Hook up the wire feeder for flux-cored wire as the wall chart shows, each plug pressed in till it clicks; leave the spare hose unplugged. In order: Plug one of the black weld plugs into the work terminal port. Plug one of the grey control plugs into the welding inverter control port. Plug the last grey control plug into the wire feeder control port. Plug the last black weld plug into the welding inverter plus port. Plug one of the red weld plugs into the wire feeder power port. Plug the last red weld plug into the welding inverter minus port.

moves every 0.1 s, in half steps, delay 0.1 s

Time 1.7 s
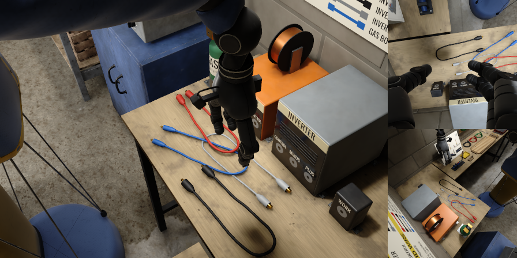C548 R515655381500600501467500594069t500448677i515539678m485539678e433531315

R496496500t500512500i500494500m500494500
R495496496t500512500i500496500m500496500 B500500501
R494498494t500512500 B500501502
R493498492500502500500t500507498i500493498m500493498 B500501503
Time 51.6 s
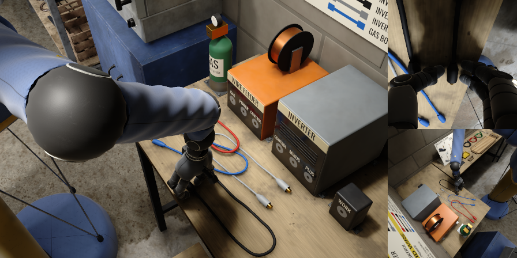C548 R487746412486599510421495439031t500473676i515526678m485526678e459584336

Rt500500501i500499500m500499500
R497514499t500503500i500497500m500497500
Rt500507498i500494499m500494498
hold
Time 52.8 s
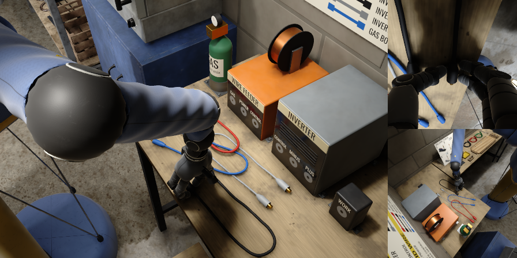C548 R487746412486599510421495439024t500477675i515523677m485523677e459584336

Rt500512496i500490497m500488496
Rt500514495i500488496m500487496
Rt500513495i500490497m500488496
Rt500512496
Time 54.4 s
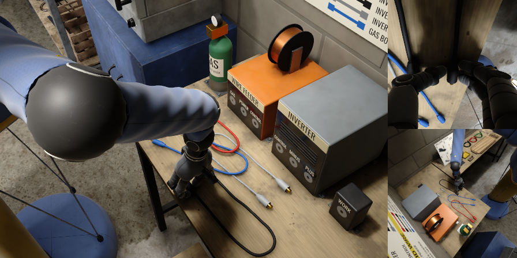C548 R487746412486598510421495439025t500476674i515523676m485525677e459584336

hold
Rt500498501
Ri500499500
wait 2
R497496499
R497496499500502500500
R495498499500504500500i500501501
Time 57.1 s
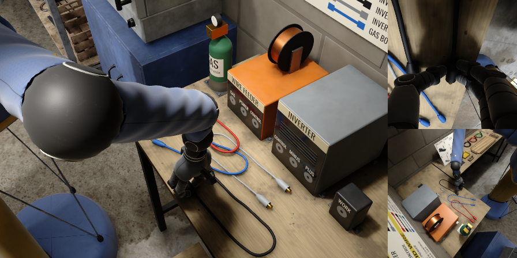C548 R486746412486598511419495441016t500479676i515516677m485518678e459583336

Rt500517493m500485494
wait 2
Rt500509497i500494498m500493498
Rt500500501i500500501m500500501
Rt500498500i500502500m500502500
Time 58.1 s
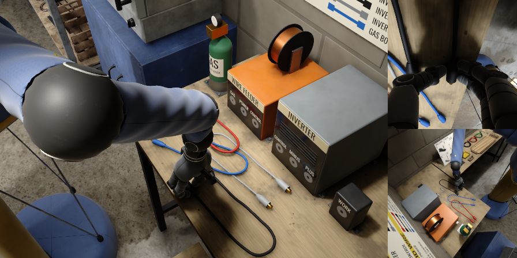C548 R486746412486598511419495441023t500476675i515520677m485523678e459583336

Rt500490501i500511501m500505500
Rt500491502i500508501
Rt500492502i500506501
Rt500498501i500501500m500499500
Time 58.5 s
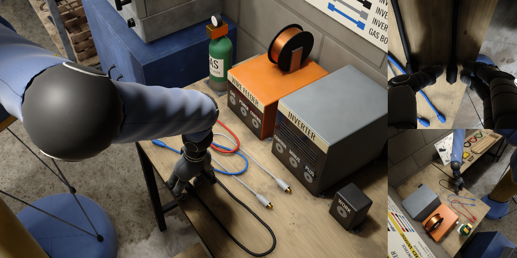C548 R486746411486598511419495441037t500470676i515531678m485528678e459583336

Rt500505499i500493499m500495499
Rt500512497i500488497m500490497
Rt500515496i500486497m500489497
Rt500511497m500493498
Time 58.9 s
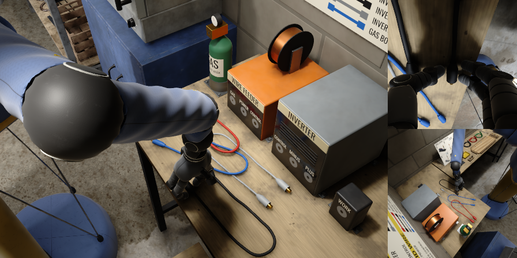C548 R486746412486598511419495441020t500479674i515522676m485520676e459583336

Rt500503500i500497500m500496500
Rt500496502i500503502m500500501
R497496499500502500500t500493503i500506503m500502502
R496496498500504500500i500505502m500502501
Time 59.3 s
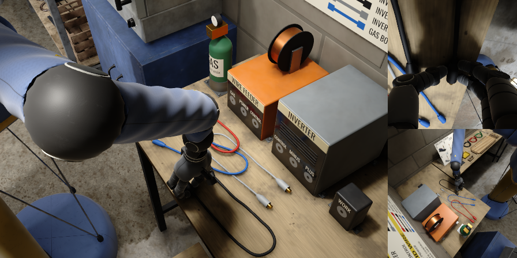C548 R486746411486598511419495442022t500477675i515521677m485521677e459583336

R496498498500504500500t500494502i500506501m500506501
R497500499500504500500
hold
hold
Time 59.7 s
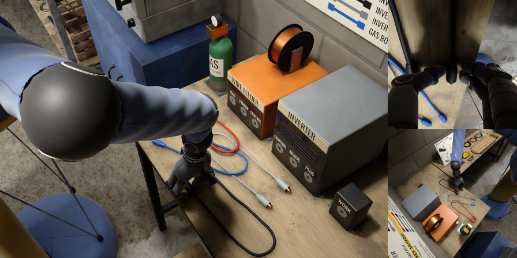C548 R486746411486598511418495444029t500475676i515526678m485526678e458583336

hold
Rt500503499i500494499m500492498
Rt500509497i500490498m500487497
Rt500515495i500485496m500484496
Rt500515495i500488496m500487496
R497498499i500491497m500488496
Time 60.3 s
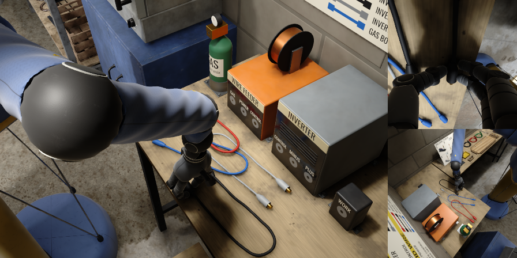C548 R486746411486598511417495444017t500479674i515518676m485520677e458583336

Rt500508498i500495499m500491498
Rt500507498i500496499
hold
Rt500509497i500494498m500490497
Rt500505498i500497499m500495498
Rt500501500i500500501m500500499
Rt500498500i500502500m500502500
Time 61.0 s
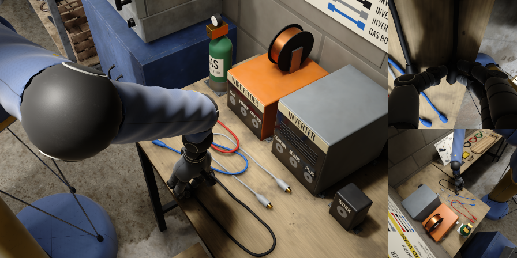C548 R486746411486598511417495444017t500479675i515518677m485520677e458583336

Rt500497500i500503500m500503500
Rt500496500i500504500m500504500
Rt500496500i500504500m500504500
Rt500496500i500504500
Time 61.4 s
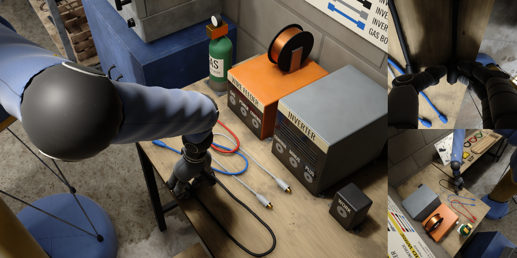C548 R486746411486598511417495444024t500477675i515521677m485524677e458583336

Rt500496500i500504500
Rt500497501i500502500
Rt500497501
Ri500499500
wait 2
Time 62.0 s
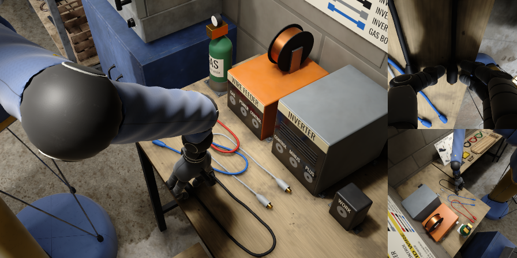C548 R486746411486598511417495444028t500474675i515523677m485525677e458583336

R497498499
R498496497500498500500
R500498496500496500500
hold
R499500498t500501500i500501500m500501500
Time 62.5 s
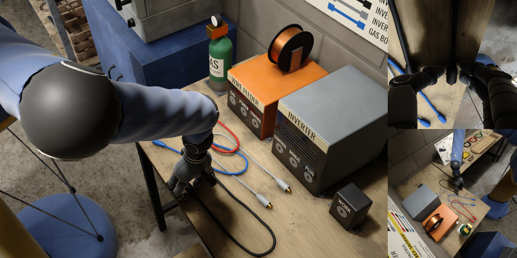C548 R486746410486598511419495442029t500473675i515523677m485526677e458582336

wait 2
Rt500501501
Rt500501502i500499502m500497501
Rt500502501i500498501
Rt500503501m500496500
Rt500504500i500495500m500495500
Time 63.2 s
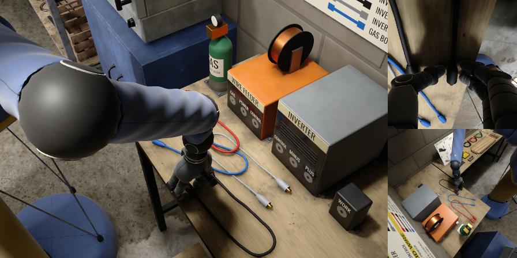C548 R486746410486598511419495442027t500474676i515523678m485524678e458582335

Rt500504500m500494500
Rt500505500i500496500
Rt500505500i500495500m500494500
Rt500499500m500500499
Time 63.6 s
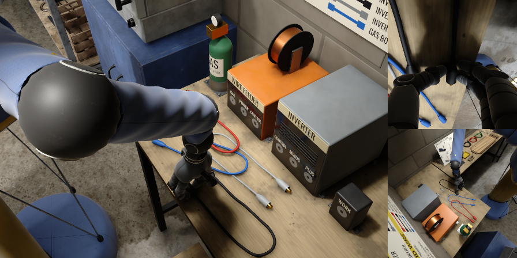C548 R487746410487598511418495442020t500477677i515519678m485520679e458582335

Rt500499500i500495500m500500499
Ri500495500
hold
Ri500499500
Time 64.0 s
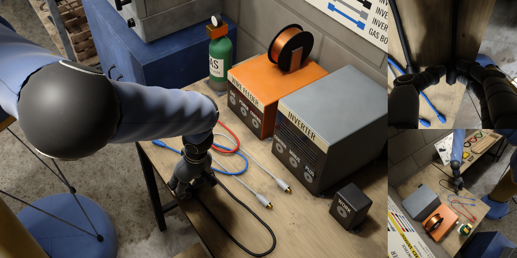C548 R486746410486598511418495442019t500476677i515515678m485520678e458582335

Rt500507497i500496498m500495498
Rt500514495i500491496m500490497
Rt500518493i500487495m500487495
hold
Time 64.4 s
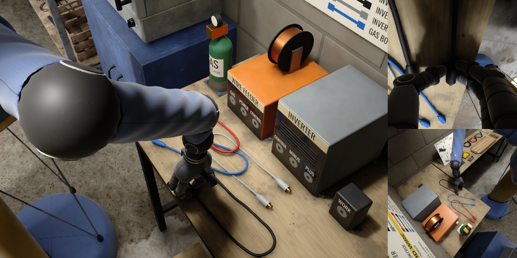C548 R486746410486598511418495442016t500478676i515514677m485518677e458582336

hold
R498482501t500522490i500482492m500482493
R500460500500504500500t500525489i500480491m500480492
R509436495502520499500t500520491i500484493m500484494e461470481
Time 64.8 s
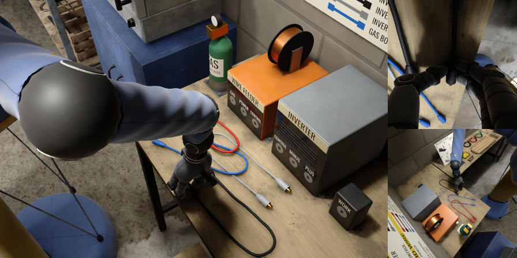C548 R486744410486598511418495443014t500479676i515514677m485518677e456580335

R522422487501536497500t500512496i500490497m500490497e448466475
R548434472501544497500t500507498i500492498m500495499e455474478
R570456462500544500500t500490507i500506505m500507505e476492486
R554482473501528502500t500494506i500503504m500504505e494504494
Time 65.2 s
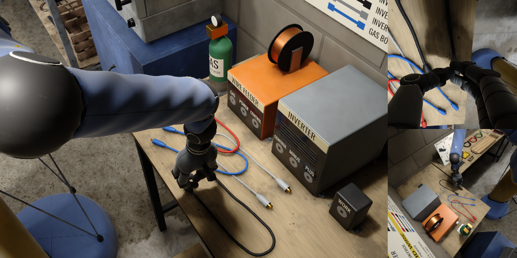C548 R494730406491599514406496466000t500493671i515504674m485505674e447574330

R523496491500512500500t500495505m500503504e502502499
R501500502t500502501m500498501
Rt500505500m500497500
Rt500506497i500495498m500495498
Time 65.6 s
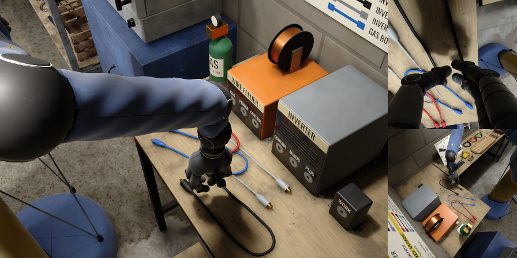C548 R500729403492599515403496475000t500489676i515507678m485509678e446574330

R485498506500494500500t500501499i500499499m500500499
R470498515497484499500t500490500i500510500m500510500
R452502528496470498500t500481501i500520501m500520501
R433510539496460498500t500481501i500522501m500520501
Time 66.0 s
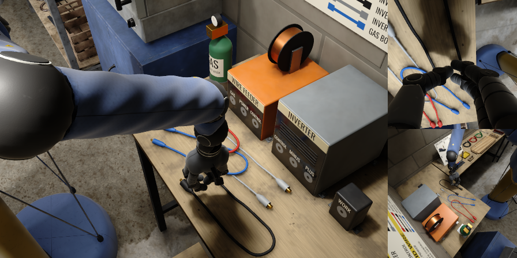C548 R497729405491599514405496470000t500489675i515507677m485508677e447573330

R438518533496462498500
R461526520496470498500
R483522510497482499500t500498500
hold
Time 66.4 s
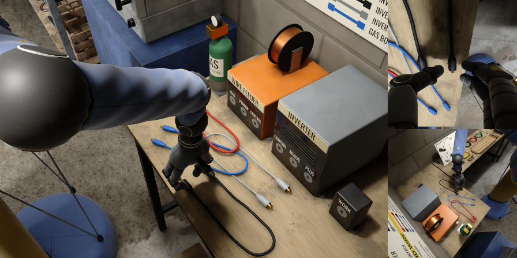C548 R485734411490599508417496445035t500471677i515528678m485528678e453576334

hold
hold
hold
hold
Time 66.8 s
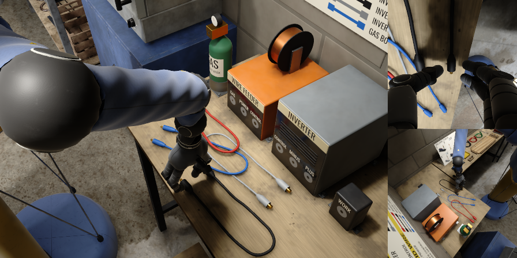C548 R485734411490599508418496444036t500470676i515529678m485528678e453576334

R497516499500496500500t500501500i500499500m500499500
R497534499500492500500t500504499i500496499m500497499e521528504
R498542501500494500500t500502500i500498500m500498500
R498542501500496500500t500504499i500496499m500497499
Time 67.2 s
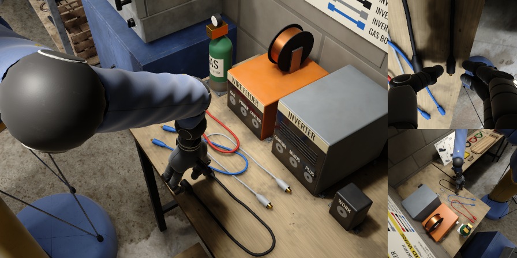C548 R485739412489599507420496441032t500472676i515527678m485527678e456580335

R496532500t500499500i500500501m500500501
R497518502i500501500
R496506500t500498501
hold
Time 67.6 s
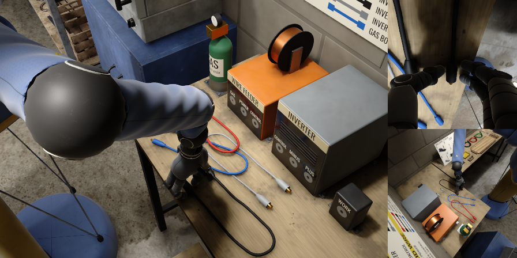C548 R485746412489599507420496440031t500473676i515526678m485526678e459583336

R497500499
hold
Rt500503500i500496500m500495499
Rt500504500i500495500m500494499
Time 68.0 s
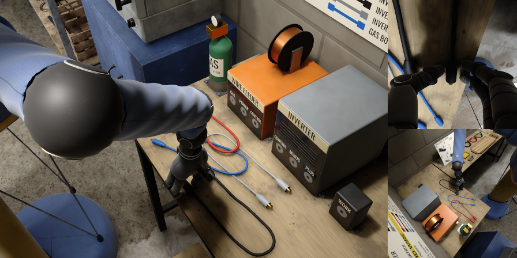C548 R485746412490599507420496440031t500473676i515527678m485526678e459583336

Rt500504500
Rt500505500i500495500m500495500
Rt500504500i500495500m500496500
Rt500504500i500495500m500496500
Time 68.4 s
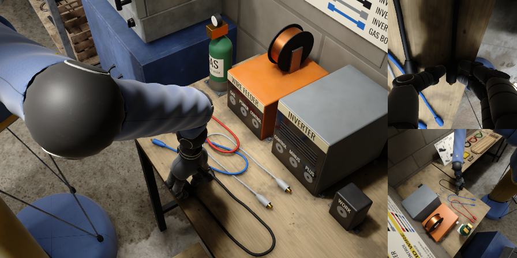C548 R485746412490599507420496440022t500476677i515521678m485520678e459583336

Rt500499500i500495500m500501500
Ri500495500m500501500
Ri500495500
Rt500503499i500498499m500497499
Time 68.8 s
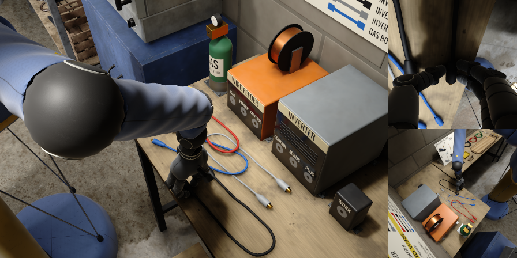C548 R485746411490599507420496440021t500475676i515516678m485520678e459583336

Rt500510497i500495498m500492498
Rt500517494i500490496m500488496
Rt500518493i500488495m500487495
Rt500517494
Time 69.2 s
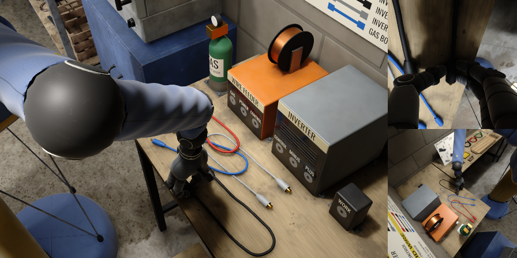C548 R485746411489599507420496440016t500478676i515515678m485518678e459583336

Rt500516494i500487495
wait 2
R497490499
R497478499
R498462501500504500500t500511496i500491497m500491497
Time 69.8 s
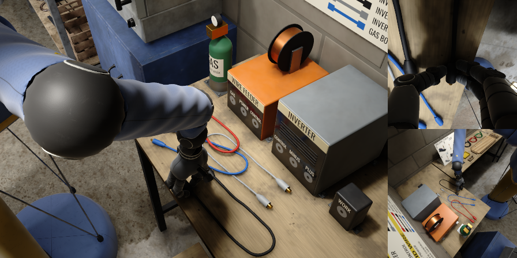C548 R485745411489599507420496440016t500478676i515515678m485518678e459583336

R500448500500512500500i500492497
R514434492502526499500
R533432481501538497500e455470478
R560450468500544500500t500512495i500490496m500490496e468488481
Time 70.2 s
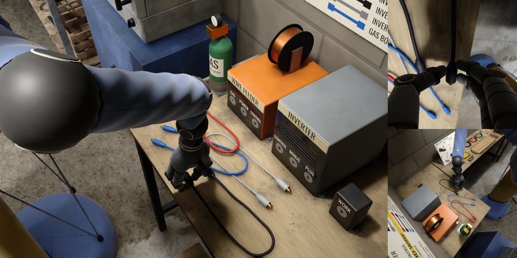C548 R489732409492599509411497455016t500478676i515516678m485518678e450574332

R582476457500546500500t500514495i500489496m500488496
R595492452499548498500t500516494i500487495m500487495
R597496453501548497500
R595498452501548497500
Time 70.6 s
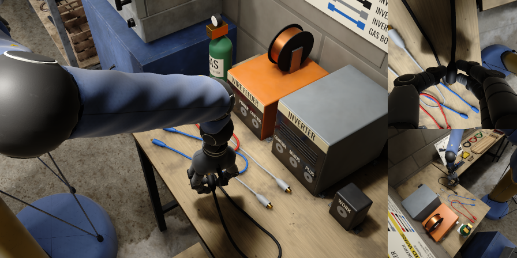C548 R508729400495599512401497488016t500478676i515515678m485518678e448575331

R594496450499548498500e512528497
R592496451498548497500e519536501
R595498452498548497500
R595498452498548497500
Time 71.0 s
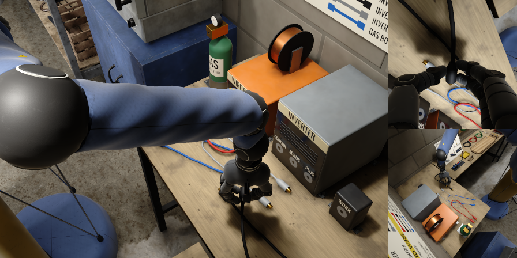C548 R529729389500599513403497525016t500478676i515515678m485518677e451580331

R593498453498548497500
R593496453498548497500
R593496453496548498500e536544514
R592498456496548498500e541550518
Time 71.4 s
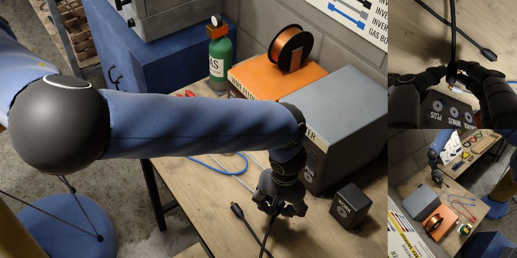C548 R548729380505599511416498554016t500478676i515515678m485518677e455584332

R594500459496548498500e543552522
R591506473496544498500
R580514490496538498500
R561518506496528498500
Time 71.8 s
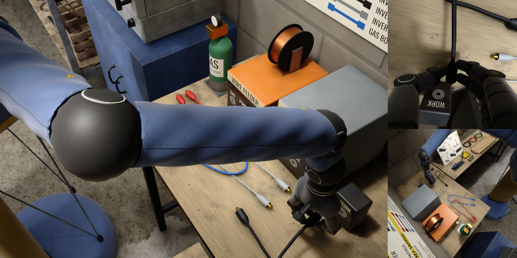C548 R568730372508599508438498579016t500478676i515515678m485518677e463594336

R540514514498518497500
R518506511
R502498503
hold
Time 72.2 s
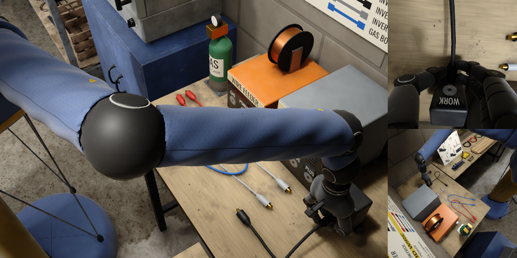C548 R576733374510599506448500585016t500478676i515515678m485518677e469601341

hold
R506498506498500501500
R515498510
R519498512
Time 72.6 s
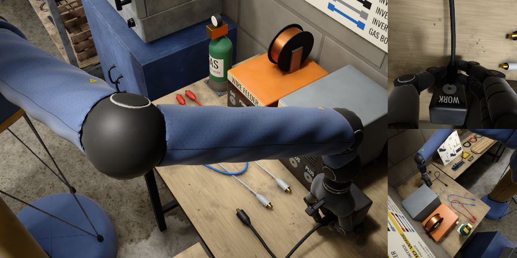C548 R577734375509599506448500585016t500478676i515515678m485518677e471603342

R515496510498500501500
R509494508
R509494508
R506496506
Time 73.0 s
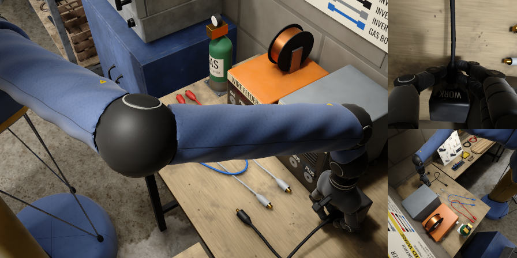C548 R580733376509599505448500585016t500478676i515515678m485518677e473605344

hold
R501496502
hold
Rt500518493i500485494m500485494
R503496505t500524490i500480492m500480492
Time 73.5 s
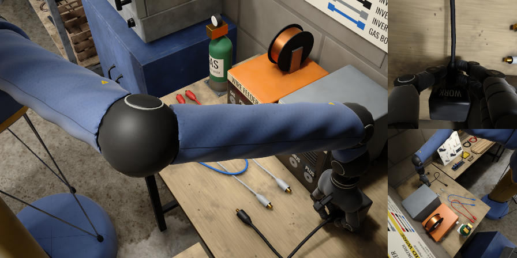C548 R581734377509600505448500585016t500478676i515515678m485518677e474606345

R508496507t500525489i500480491
R512496509m500479492
R513496511i500480491
Rm500479491
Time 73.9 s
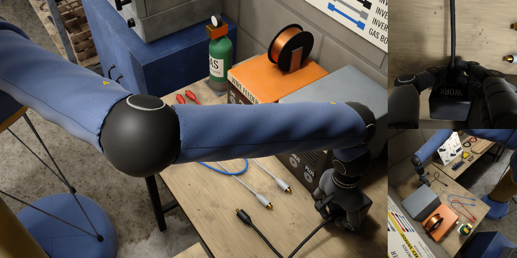C548 R582733377508600505448500585015t500479676i515515678m485518678e475607346

R507496508
hold
hold
R502496503
R498496501
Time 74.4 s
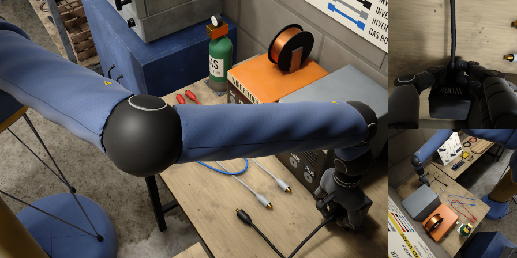C548 R582734377508600505448500585015t500479676i515515678m485518678e475607346

R496496500
R493496500
hold
hold
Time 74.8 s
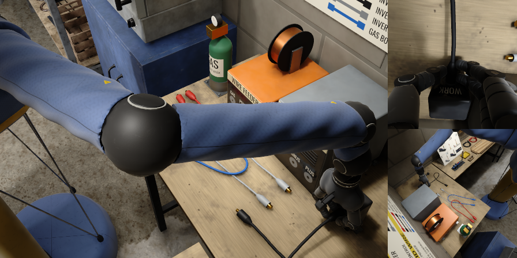C548 R582734377509599505448501585015t500479676i515515678m485517677e475606345

Rt500513495i500489496m500489496
Rt500501500i500499500m500499500
Rt500499500i500501500m500501500
R495496499t500498500i500503500m500503500
Rt500497500i500504500m500504500
Rt500495500i500509500m500506500
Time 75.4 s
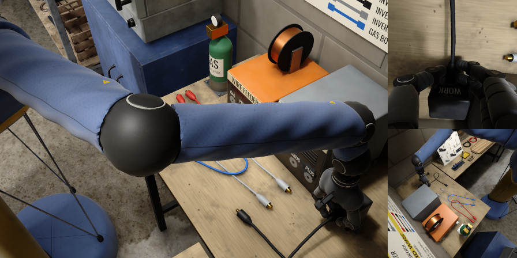C548 R582733377509599505448501585020t500476676i515517678m485520678e475606345

Rt500495500
Rt500498500i500506500m500504500
Rt500501500
hold
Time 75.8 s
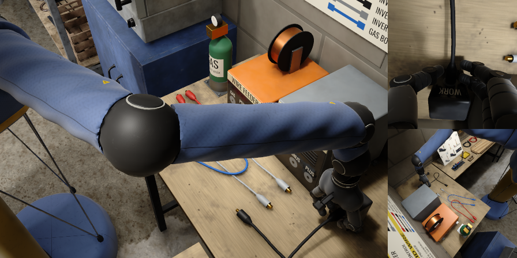C548 R582734377509599505448500585031t500472676i515525678m485525678e475606345

Rt500501500i500501500
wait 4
R496494500
hold
hold
hold
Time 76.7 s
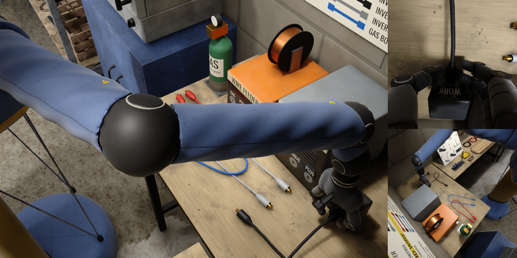C548 R581733377509599505448500585031t500473676i515526678m485526678e474606345

R488482495t500497500i500502500m500503500
R478466494502504499500
R462452506504520500500i500502500
R448452526505538501500
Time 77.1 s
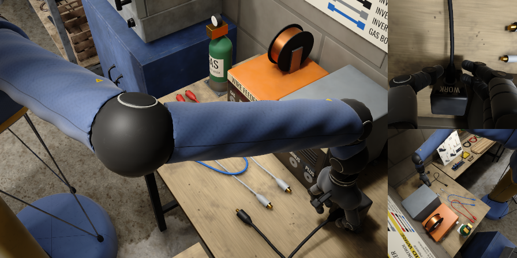C548 R577728377510599506453500588036t500470676i515528678m485528678e470601342

R443466545508556502500
R442484559510570501500e477504476
R440496567512574500500e481512479
R440498565511572498500
